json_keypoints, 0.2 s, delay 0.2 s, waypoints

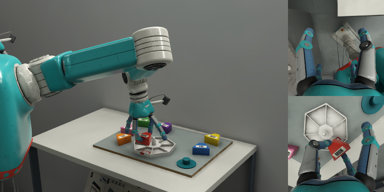R 197 -559 79, 2 -13 -99, -73 67 -10, 38, tips 0 -24 123, 79 0 120, 0 27 123, -80 0 120. L 351 -52 282, 0 0 -100, 0 -100 0, 126, tips 0 73 123, 73 0 123, 0 -73 123, -73 0 123. Base. Camera -1050 -451 621, 95 -8 -31, -9 -100 -3
{"right": {"points": [194.9, -543.1, 197.6, 218.1, -578.6, 81.7, 175.6, -539.7, 75.7], "thumb": [0.0, -24.0, 123.1], "index": [78.8, 0.0, 120.1], "middle": [0.0, 27.3, 123.3], "ring": [-80.0, 0.0, 119.6]}, "left": {"points": [350.8, -52.3, 401.8, 350.9, -124.8, 281.4, 350.4, 21.3, 282.2], "thumb": [0.0, 72.7, 123.1], "index": [72.8, 0.0, 123.1], "middle": [0.0, -72.8, 123.1], "ring": [-72.8, 0.0, 123.1]}, "base": [0.0, 0.0, 0.000]}

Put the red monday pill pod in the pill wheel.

{"right": {"points": [199.9, -543.6, 182.6, 217.7, -574.1, 65.9, 185.9, -545.1, 61.5], "thumb": [0.0, -18.0, 120.8], "index": [79.5, 0.0, 119.8], "middle": [0.0, 18.1, 120.0], "ring": [-79.6, 0.0, 119.8]}, "left": {"points": [351.3, -52.7, 401.7, 351.0, -125.1, 281.4, 351.6, 21.0, 282.1]}, "base": [-0.1, 0.0, 0.000]}
